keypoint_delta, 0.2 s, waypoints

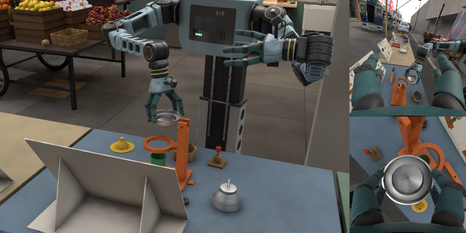R -15 510 1181, 17 96 -21, -82 2 -57, 95, tips 20 -55 132, 19 56 132, -19 55 132, -19 -55 132. L 172 226 1009, -93 7 37, 35 -19 92, 112, tips 19 66 131, 19 -66 131, -19 -66 131, -19 66 131. Base. Camera 719, 1 40 92, 100 -3 0

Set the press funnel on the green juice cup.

R483510444488502480507497504t499528501i500455498m500457498r500545498 L501500500500500501500499501
